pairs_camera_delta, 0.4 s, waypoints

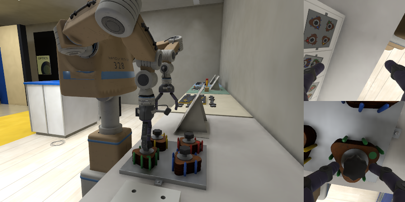R -19 157 638, 0 98 17, -14 17 -97, 49, tips 0 -33 146, 0 32 147. L 87 43 1034, 0 99 17, -99 2 -12, 102, tips 0 60 146, 0 -59 147. Base. Camera 352, 0 -99 -17

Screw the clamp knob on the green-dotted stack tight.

R: position x=+1 y=+0 z=+0 rotation rx=+0.0 ry=-34.1 rz=-5.9 grip=-29 thumb thumb_x=+0 thumb_y=+10 thumb_z=-1 index index_x=+0 index_y=-13 index_z=-2 | L: position x=+0 y=+0 z=+0 thumb thumb_x=+0 thumb_y=+0 thumb_z=+0 index index_x=+0 index_y=-1 index_z=+0
